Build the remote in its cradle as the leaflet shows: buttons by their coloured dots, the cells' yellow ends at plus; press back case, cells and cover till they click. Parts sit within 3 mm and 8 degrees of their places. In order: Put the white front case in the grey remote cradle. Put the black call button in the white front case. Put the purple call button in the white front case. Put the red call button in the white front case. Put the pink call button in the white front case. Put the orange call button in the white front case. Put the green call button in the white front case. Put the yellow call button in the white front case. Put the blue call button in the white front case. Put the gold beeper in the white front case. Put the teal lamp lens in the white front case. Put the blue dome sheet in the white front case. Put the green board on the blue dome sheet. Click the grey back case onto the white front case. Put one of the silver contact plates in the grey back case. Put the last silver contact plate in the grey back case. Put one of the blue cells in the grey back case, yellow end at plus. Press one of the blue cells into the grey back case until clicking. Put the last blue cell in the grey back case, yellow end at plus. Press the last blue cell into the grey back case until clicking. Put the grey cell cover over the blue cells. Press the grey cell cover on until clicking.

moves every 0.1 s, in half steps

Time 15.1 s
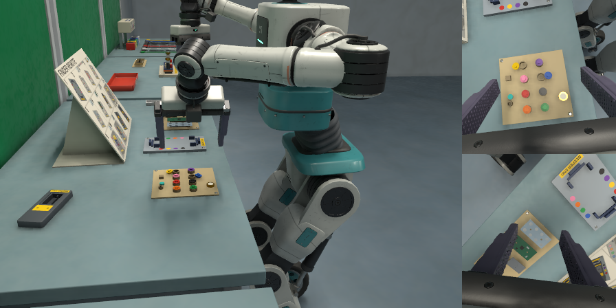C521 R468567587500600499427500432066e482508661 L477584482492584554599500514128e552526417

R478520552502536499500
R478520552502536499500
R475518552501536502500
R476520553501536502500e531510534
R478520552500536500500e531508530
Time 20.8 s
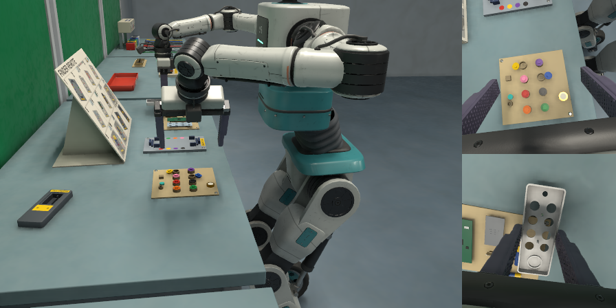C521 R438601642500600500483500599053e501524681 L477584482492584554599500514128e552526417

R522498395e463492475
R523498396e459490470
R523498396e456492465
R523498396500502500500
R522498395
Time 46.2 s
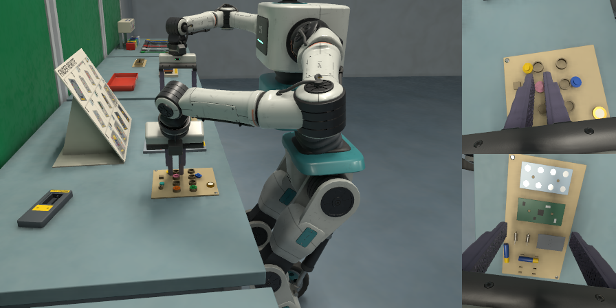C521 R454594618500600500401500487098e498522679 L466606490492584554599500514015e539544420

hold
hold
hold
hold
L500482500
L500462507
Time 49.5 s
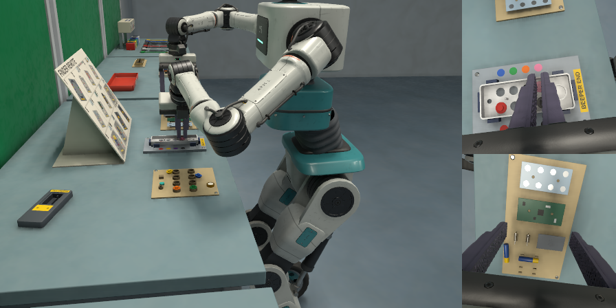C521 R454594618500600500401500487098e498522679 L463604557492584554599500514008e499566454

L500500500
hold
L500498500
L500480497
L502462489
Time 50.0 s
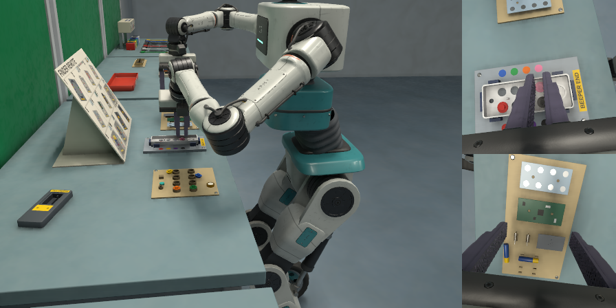C521 R454594618500600500401500487098e498522679 L463601556492584554599500514013e499566454

L504464456
L504476422500500500507
L505490402
L507498395
L509500394
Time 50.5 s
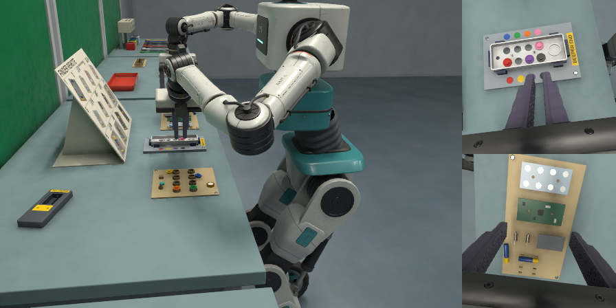C521 R454594618500600500401500487098e498522679 L465597532492584554599501514019e510559438

L507500395
L507502395
L506502393
L506500393
L507500395
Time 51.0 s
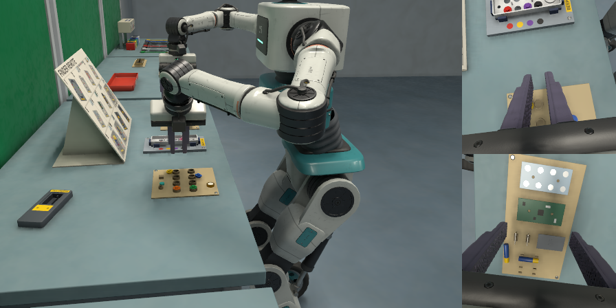C521 R454594618500600500401500487098e498522679 L467597503492584554599500514020e531547423

L507502395
L507502395
L507504398
L505510406
L504522436
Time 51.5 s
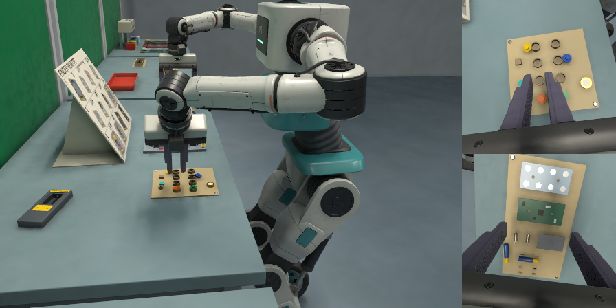C521 R454594618500600500401500487098e498522679 L469599475492584554599500514020e545536418

L503530466
L501522487
L500508497
hold
hold
L498508501500500500495
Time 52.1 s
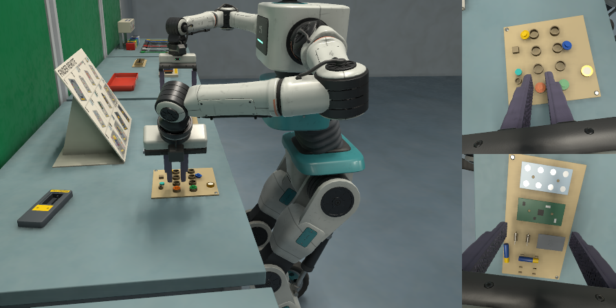C521 R454594618500600500401500487098e498522679 L469602473492584554599500514020e546535418

L500516503
L500516503
L500512500
L500508500
L500504500
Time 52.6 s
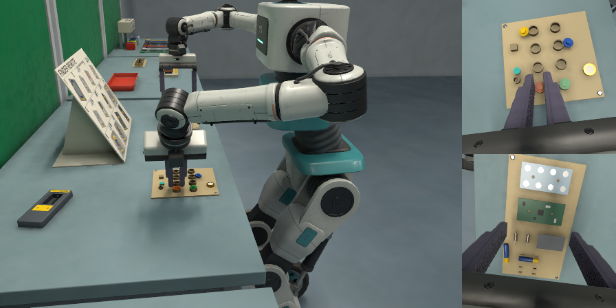C521 R454594618500600500401500487098e498522679 L469606473492584554599500514015e546537418

hold
L500500500499500498493
hold
L500500500500500500500
hold
hold
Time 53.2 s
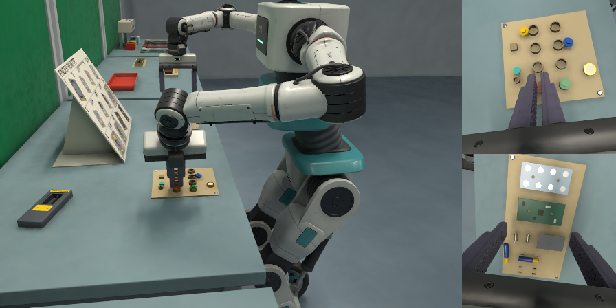C521 R454594618500600500401500487098e498522679 L469606473492584554599500514008e546537418

L500480500
L499460508
L495458538
L491468572
L486482595
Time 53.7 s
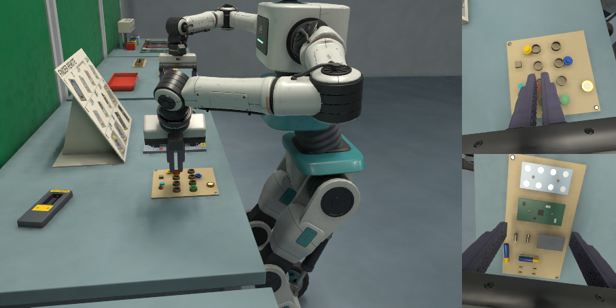C521 R454594618500600500401500487098e498522679 L468599479493584554599500514008e543538419

L484494604e445540516
L487500607
L487500607
L486500605
L486500605
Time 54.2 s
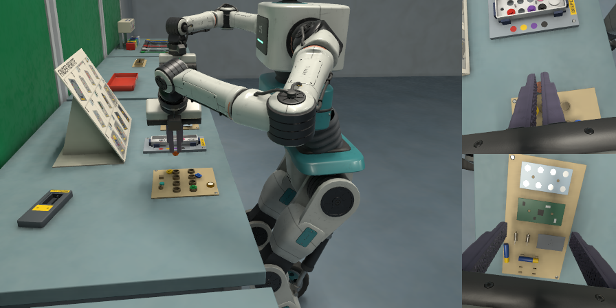C521 R454594618500600500401500487098e498522679 L464597511493584554599500514008e525551426

L487500607
L487498607
L486498605
L486500602
L488502601
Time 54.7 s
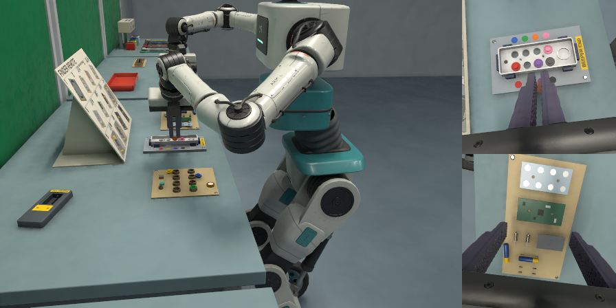C521 R454594618500600500401500487098e498522679 L460597540493584554599499514008e504560443

L488506594
L491514567
L495522538
L499516516
hold
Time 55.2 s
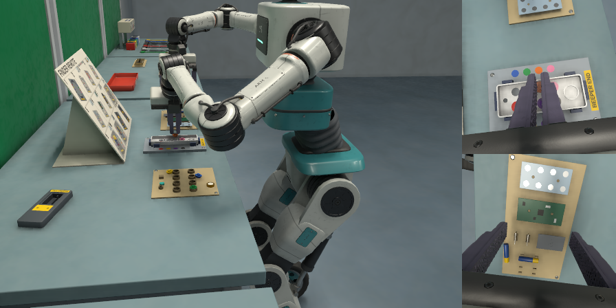C521 R454594618500600500401500487098e498522679 L458601556493584554599500514008e496564456

L499500498
hold
hold
hold
L500508500
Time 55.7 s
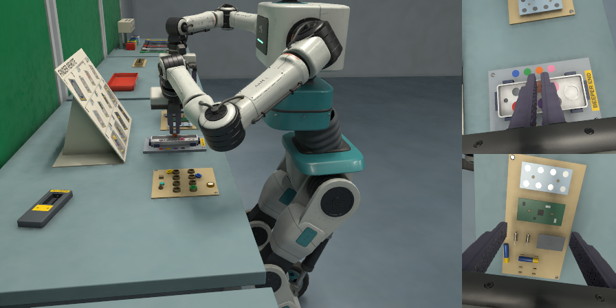C521 R454594618500600500401500487098e498522679 L458601556492584554599500514008e496564455

L502514499
L502516499
L500516500
L500510500
hold
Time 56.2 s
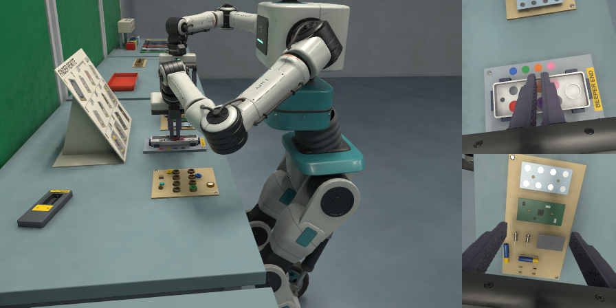C521 R454594618500600500401500487098e498522679 L458604556493584554599500514008e497565455

hold
L500500500500500500505
hold
hold
hold
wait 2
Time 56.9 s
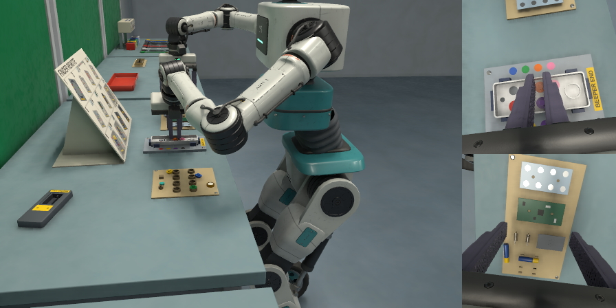C521 R454594618500600500401500487098e498522679 L458604556493584554599500514013e497565455

L500496500
L502478499
L503462491
L511464456
L520478423500500500507
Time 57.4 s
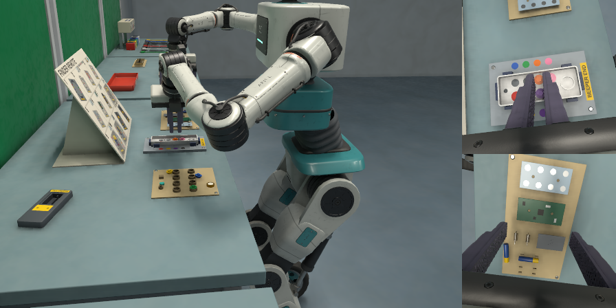C521 R454594618500600500401500487098e498522679 L459598549492584554599500514013e498562451

L524490405
L527498398
L527500396
L527500396
L526502397
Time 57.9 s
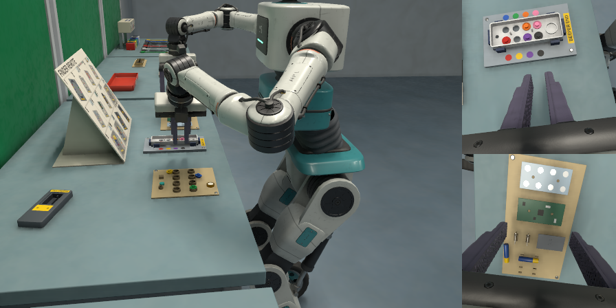C521 R454594618500600500401500487098e498522679 L467597521492584554599500514020e519555430

L526502397
L526502397
L526500397
L527500396
L527502396
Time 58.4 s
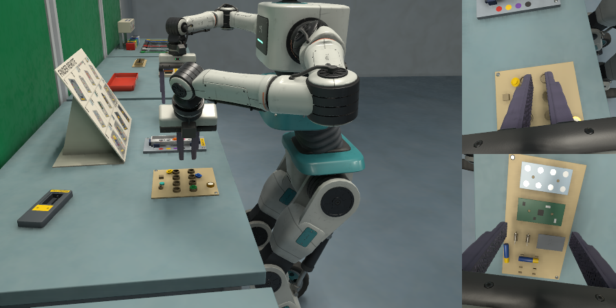C521 R454594618500600500401500487098e498522679 L474597492492584554599500514020e543538419

L525504400
L522510409
L515522438
L509530467
L505522487
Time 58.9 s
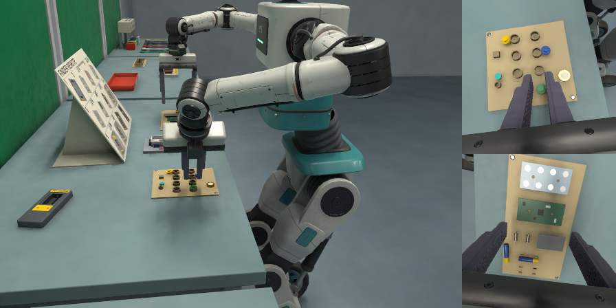C521 R454594618500600500401500487098e498522679 L479602474492584554599500514020e554526417

hold
hold
hold
hold
L498508501500500500495
L498516504
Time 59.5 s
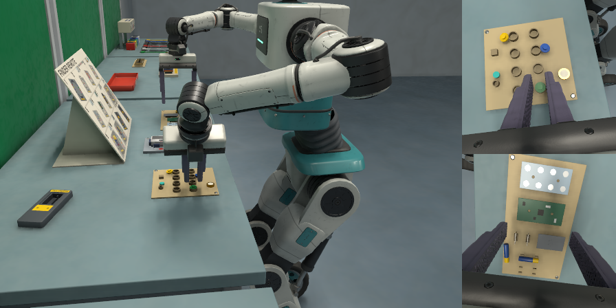C521 R454594618500600500401500487098e498522679 L479603474492584554599500514017e553526417

L500518503
L500514500
L500508500
L500504500
hold
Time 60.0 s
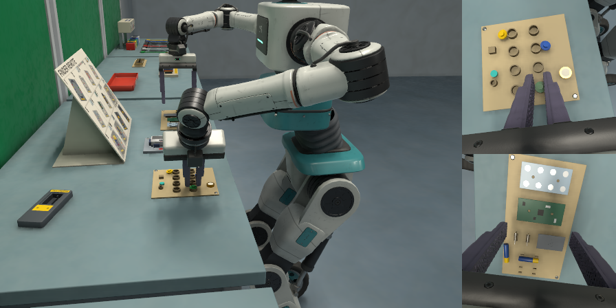C521 R454594618500600500401500487098e498522679 L478606474492584554599500514015e553527417

L500500500500500500493
hold
hold
hold
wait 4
L501478502
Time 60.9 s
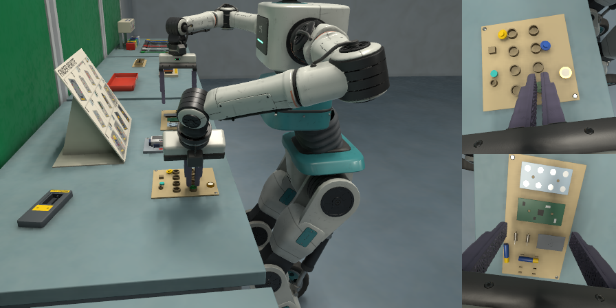C521 R454594618500600500401500487098e498522679 L478606474492584554599500514008e553527417

L499458508
L487460538
L476470570
L469484592
L467494599e430572515
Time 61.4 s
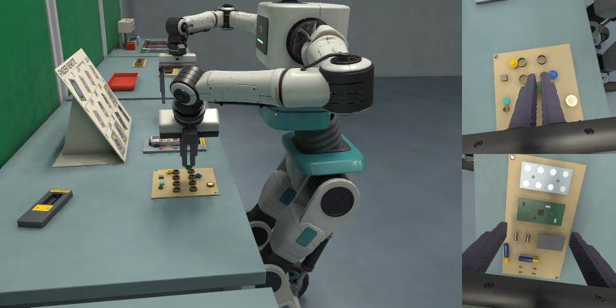C521 R454594618500600500401500487098e498522679 L474597488493584554599500514008e546535418

L464498603e421572523
L466500604e415566532
L468500605
L467500603
L466500602
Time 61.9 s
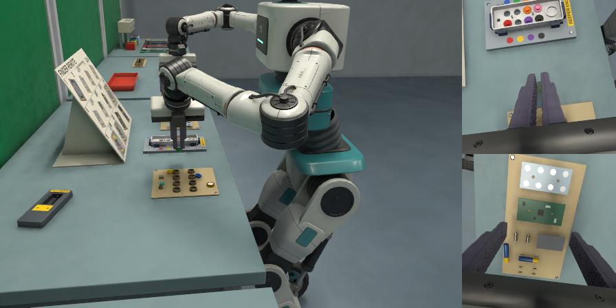C521 R454594618500600500401500487098e498522679 L465597517493584554599500514008e522553428

L466500602
L466500602
L466500602
L468500601
L472504593
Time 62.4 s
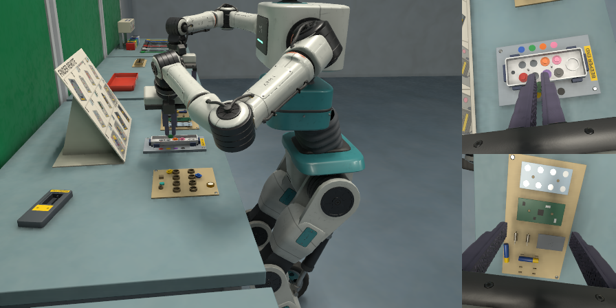C521 R454594618500600500401500487098e498522679 L455597545493584554599499514008e500561449

L480514565
L486522536
L493516515
L500506503
hold
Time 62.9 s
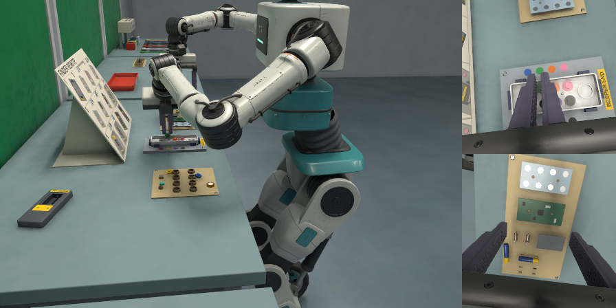C521 R454594618500600500401500487098e498522679 L452601555493584554599500514008e495563457

hold
L502508499
L502514499
L502516499
L500514500
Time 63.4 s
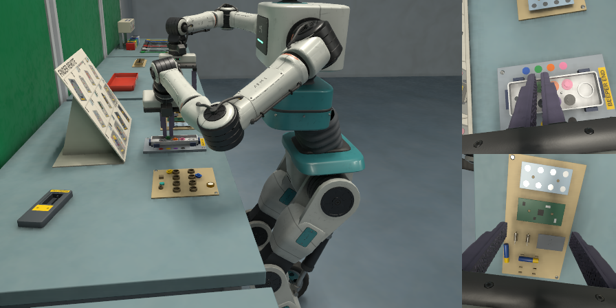C521 R454594618500600500401500487098e498522679 L452603555492584554599500514008e496564457

L500508500
hold
hold
L500500500500500500505
hold
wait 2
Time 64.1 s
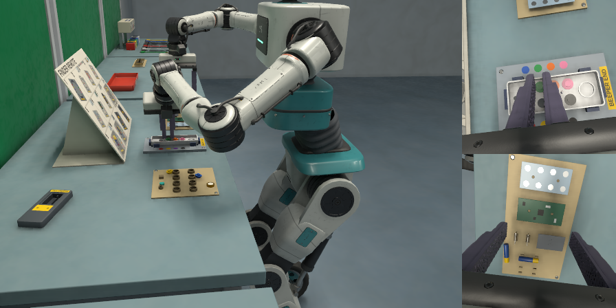C521 R454594618500600500401500487098e498522679 L452604555492584554599500514013e496565457

hold
hold
L500490497
L500472497
L503464476500500497500
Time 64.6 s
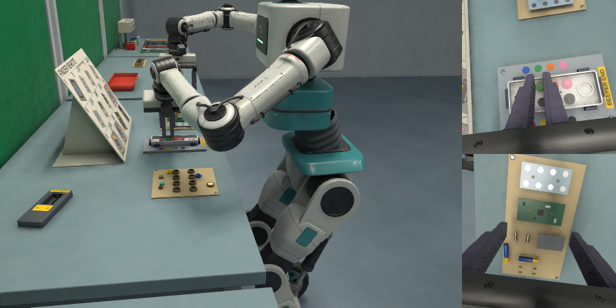C521 R454594618500600500401500487098e498522679 L452601555492584554599500514013e495564456

L508470441501500494500
L510482413501500492507
L512494402500500490500
L514500398500502490500
L514502398500502490500
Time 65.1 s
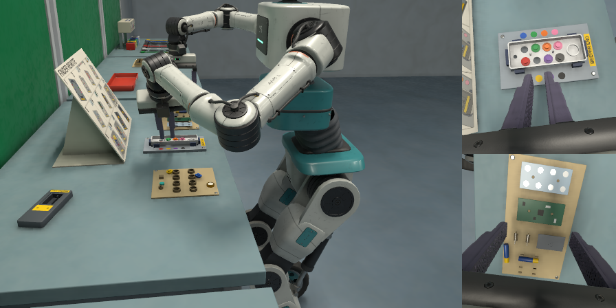C521 R454594618500600500401500487098e498522679 L455597532498584555599493514020e506559441

L514502398500500490500
L514502398501500492500
L513504400501500492500
L511508404500500490500
L509518425500500493500
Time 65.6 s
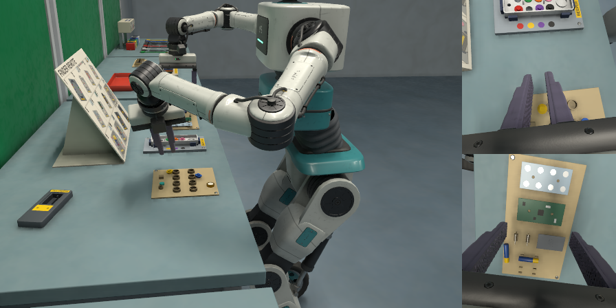C521 R454594618500600500401500487098e498522679 L459598504505583556598484514020e520553429

L505528455499500496500
L503526481
L501512494499500498500
hold
hold
